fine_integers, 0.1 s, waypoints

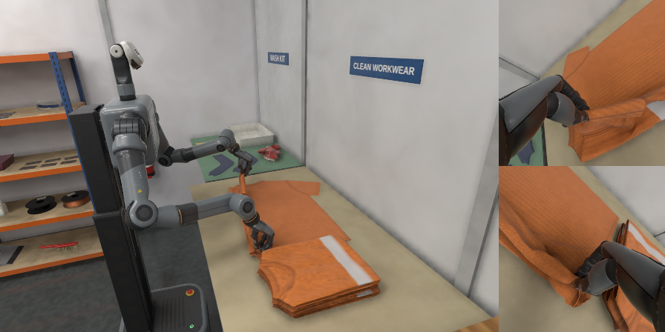R 484 -321 25, -21 -2 -98, 98 6 -21, 0, tips 16 35 124, 24 50 125, 6 52 126, -13 48 121. L 524 160 138, -14 -1 -99, -99 -5 14, 0, tips 15 -39 124, 24 -52 125, 6 -52 125, -13 -48 121. Base. Camera 270 -1311 791, 18 91 -38, 97 -21 -6
48409,-32084,2482,-20540,-21756,2324,9,1557,3459,12413,2376,5041,12492,560,5197,12575,-1264,4783,12068,52450,15986,13793,21990,-20844,-1426,0,1511,-3883,12431,2391,-5220,12542,560,-5178,12472,-1264,-4800,12136,0,0,0

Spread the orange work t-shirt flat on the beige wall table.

49233,-32061,2682,-20563,-21839,2221,0,2276,7653,10173,2189,2499,11140,560,3782,11725,-1215,4770,12057,52538,15966,13737,21983,-20841,-1436,0,2330,-8079,10064,2196,-2761,11320,560,-3891,11787,-1218,-4798,12135,4,2,3
